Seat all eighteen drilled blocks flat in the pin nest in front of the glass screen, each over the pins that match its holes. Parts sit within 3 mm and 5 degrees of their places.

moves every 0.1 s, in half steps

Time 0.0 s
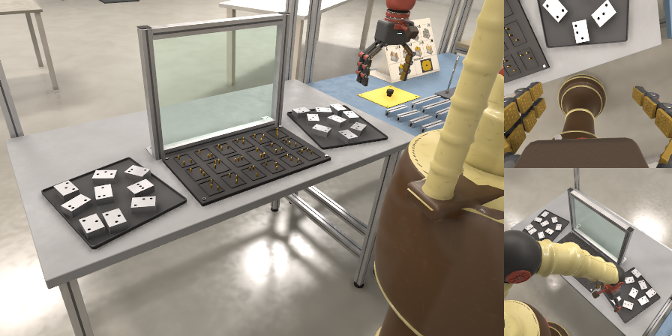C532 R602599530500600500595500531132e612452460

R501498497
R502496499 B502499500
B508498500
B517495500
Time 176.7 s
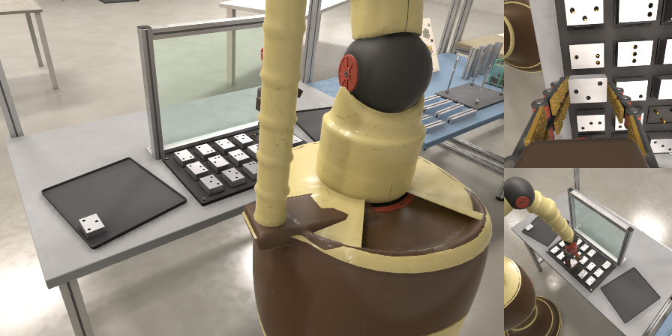C532 R518641499498600499445500584059e531477456

R536508525
R517506508
R506502501
hold
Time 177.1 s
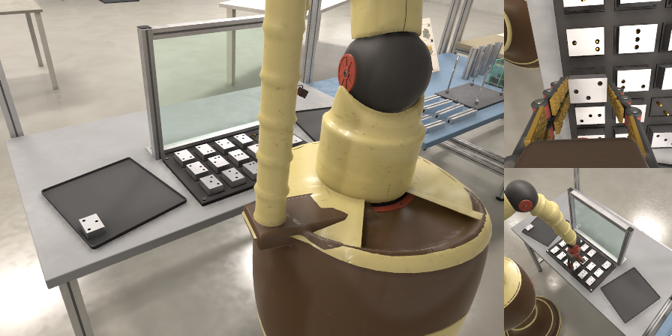C532 R522643501498600499445500584059e533479458

hold
R500504500502498499500
R500512500503498498500
R499518498
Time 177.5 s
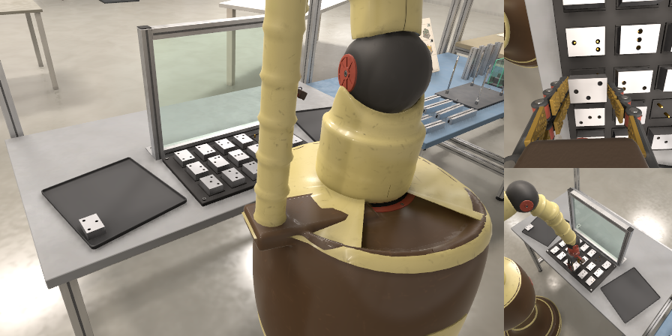C532 R521645501500600500444499583059e533480459

R499520498
R502520499
R502518499
R502516499
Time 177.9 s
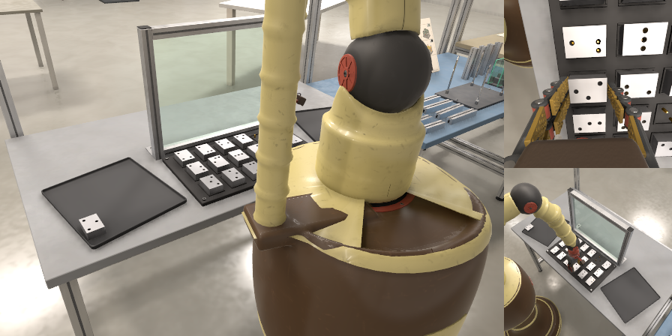C532 R521649501500600500444499583059e532483461

R501516497
R502508499
R502500499
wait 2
R502500499500500500514
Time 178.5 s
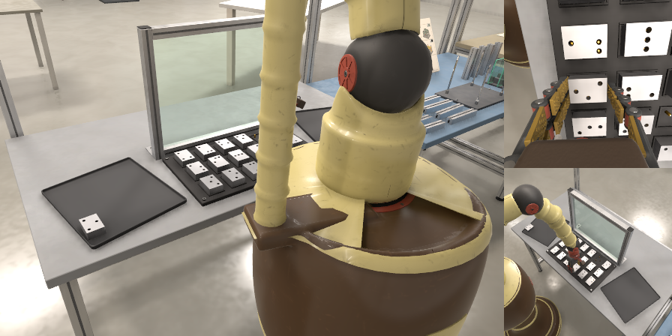C532 R521651501500600500444499583059e532485462

R502500499500500500510
hold
hold
hold
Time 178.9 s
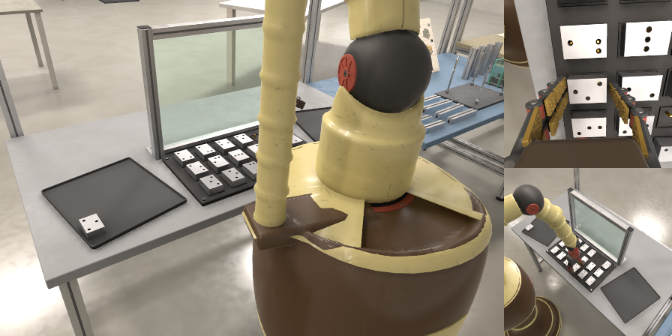C532 R521652501500600500444500583070e531486463

R502496496
R502482496
R500460496
R479446485501508502500
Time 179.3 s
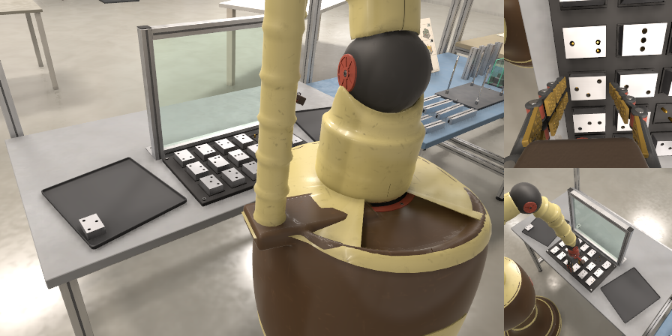C532 R521647501500600501445499583070e532483461

R446452463500522500500
R416466444500536500482
R397482432500542500500
R388494425498544501500
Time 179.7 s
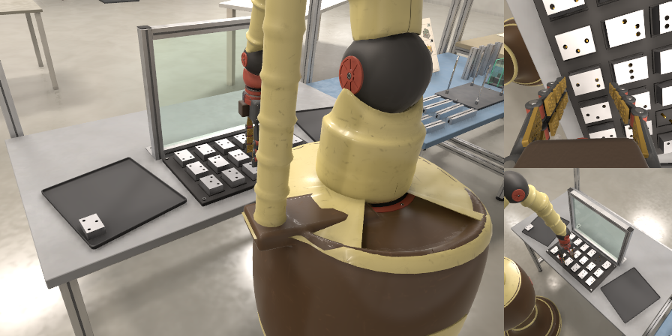C532 R503641489500600501467499594070e523476452

R387498424498544501500
R387498424498546501500
R389498423499546503500
R389498423498544504500
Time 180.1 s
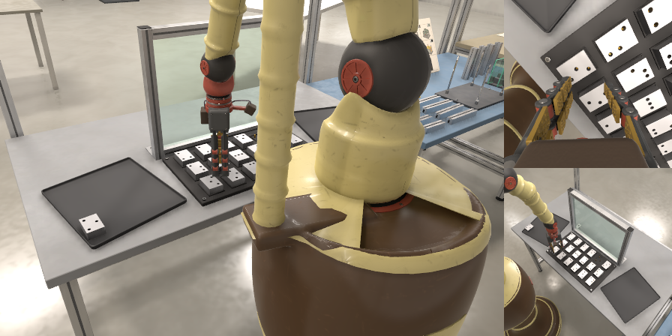C532 R480641474501600502499498600052e507476442

R389498423498544504500
R387498424498546504500
R387498424499546503500
R387498424498544501500
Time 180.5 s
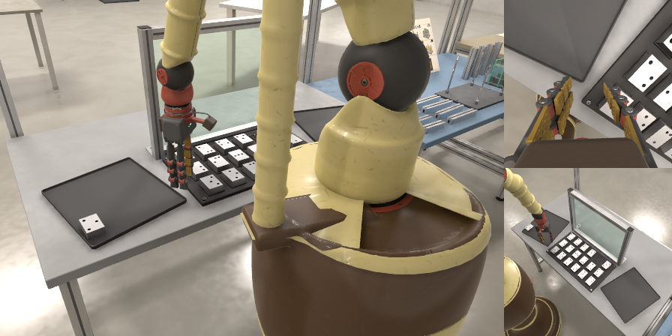C532 R460641460501600501526498596052e494477432

R387496424497544502500
R387498424498546504500
R388498425499546503500
R388498425499544503500
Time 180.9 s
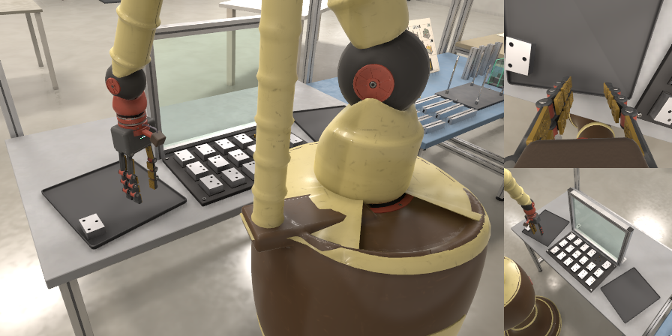C532 R434641443501600501558498581052e482480421

R387496424498544504500
R393500430498542504500
R407504437497536502500
R430512451498524501500
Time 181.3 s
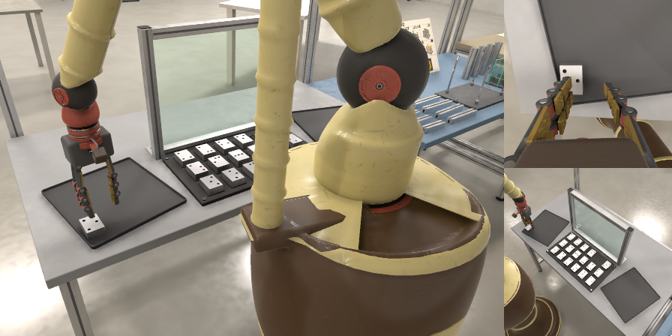C532 R413642430501600500578499563052e471486412

R455518469
R479518485
hold
R499498498499500503500
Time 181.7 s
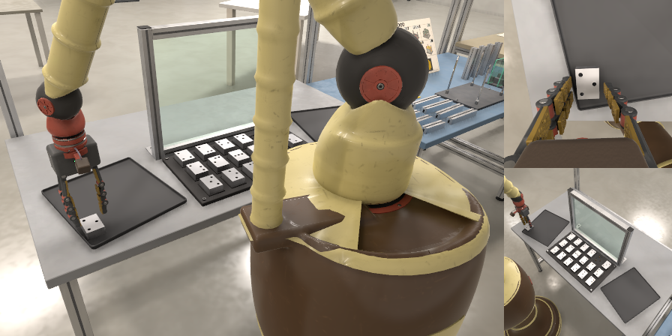C532 R409645427501600500579499561052e467490410

hold
hold
R503508498
R503518498
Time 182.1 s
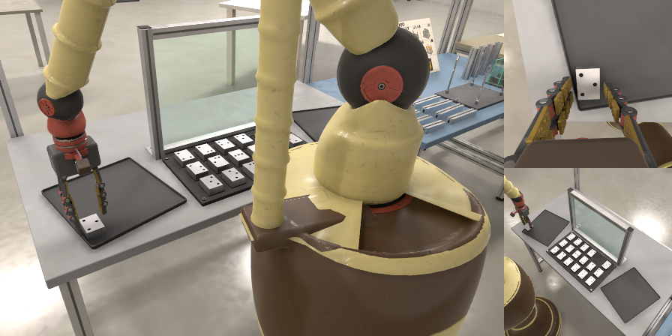C532 R409646427500600500579500561052e467491410

R503524498
R502522499501500502479
R503518498
R503514498
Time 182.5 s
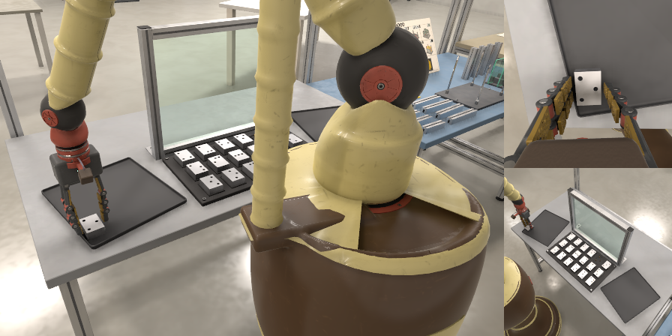C532 R409652426500600500579500561052e465494410

R504508500
R504504500
hold
R502498499
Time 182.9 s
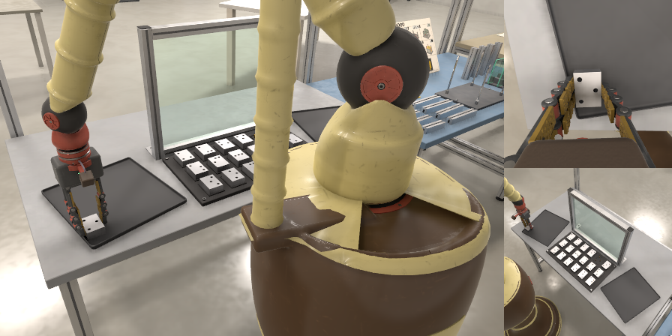C532 R409653426500600500579500561041e464495411

hold
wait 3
R502494499
R502486499
R502474499
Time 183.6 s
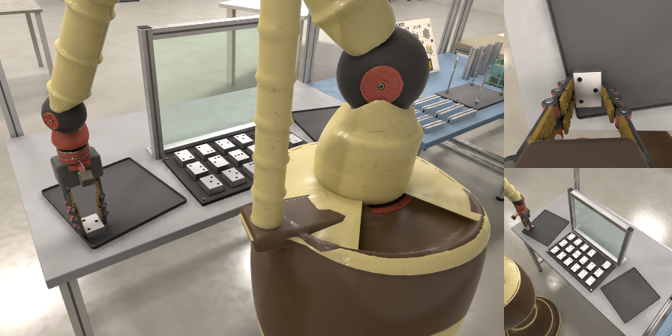C532 R409652426500600500579500561041e465495411

R503464498
R503458498
R502460499
R502474499
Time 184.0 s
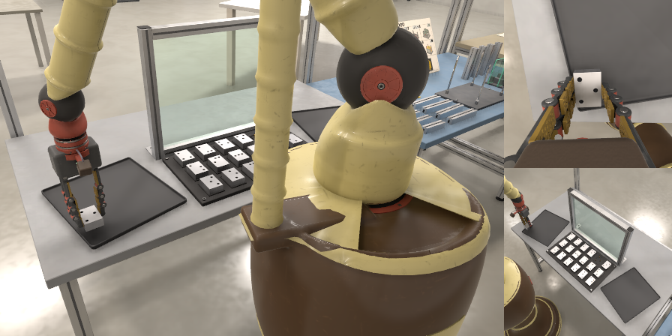C532 R409646426499600500579500561041e467490410

R502488499
hold
hold
R515482512
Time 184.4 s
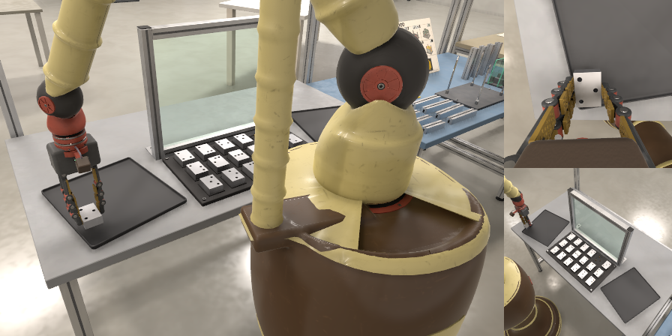C532 R409645426500600500579500561041e468489410

R528470527
R548468551
R565480568499502498500
R579490586
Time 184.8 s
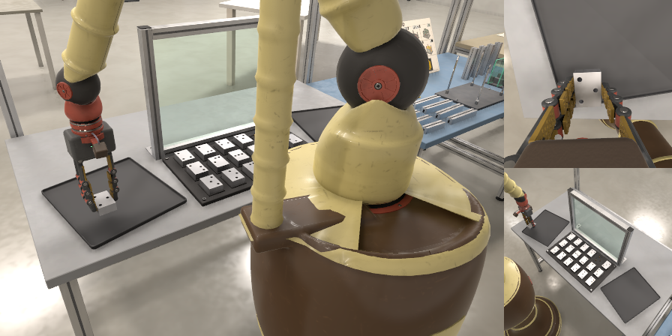C532 R417640436499600500580501560041e474484415

R583496592
R587498595
R587496592502502499500
R587494592
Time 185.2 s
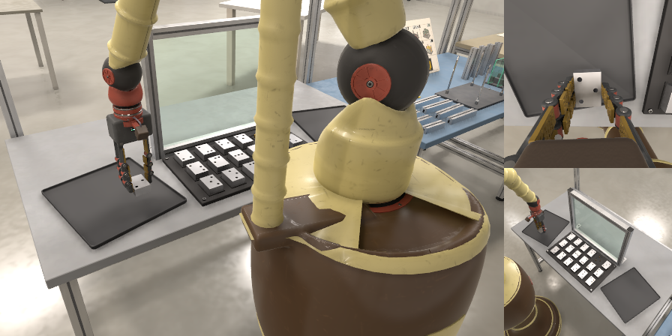C532 R434640455500600499580501560041e482482427

R587496595
R588496596
R587498595502502499500
R587496595
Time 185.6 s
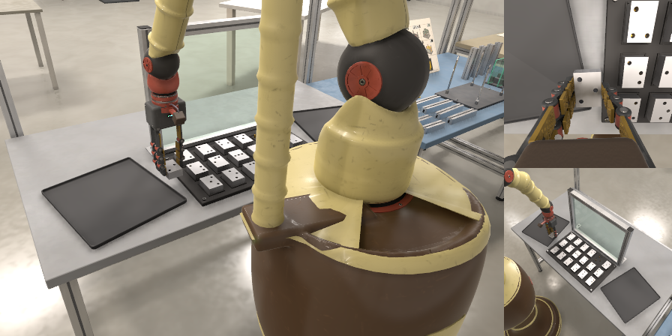C532 R451640475499600499581501559041e492481439

R587496595
R588496594
R588498594502502499500
R587496595
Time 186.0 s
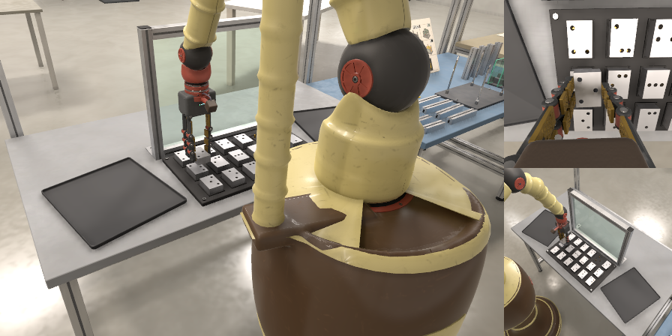C532 R468640494499600499581501558041e503482450

R585496596
R585496596
R586496597502502499500
R588496596
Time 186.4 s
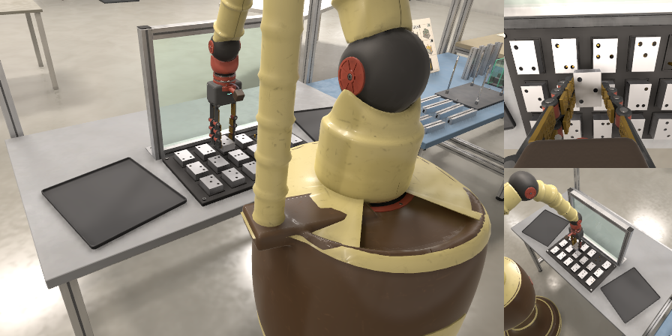C532 R485640514499600499582501557041e514485460

R587496595
R585496596502502499500
R584498594
R577498587
